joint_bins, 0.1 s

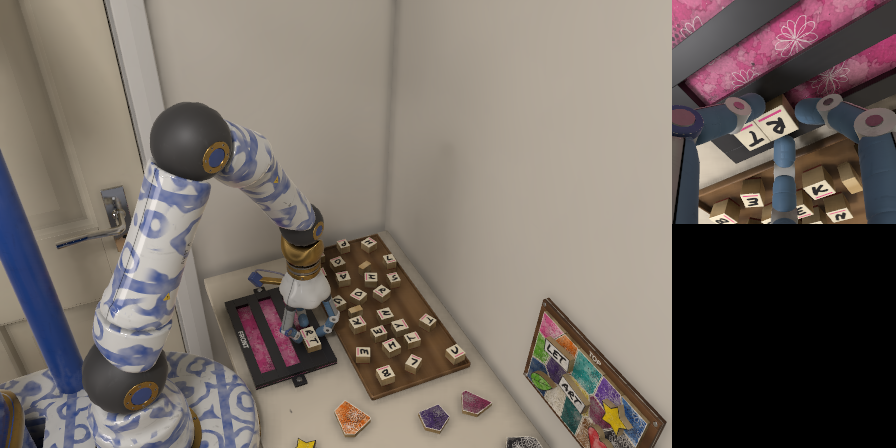R joints -23 21 13 128 -9 32 6, 351 198 32, 0 -1 -100, 80 59 -1, 29, tips 0 -24 146, 15 9 144, -21 13 146. Torso joints 498. Camera 203 -620 934, 19 76 -62, 97 -25 -1

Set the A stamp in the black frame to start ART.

128 127 128 128 128 129 128 63 128 128 128 130 129 129 128 128 128 128
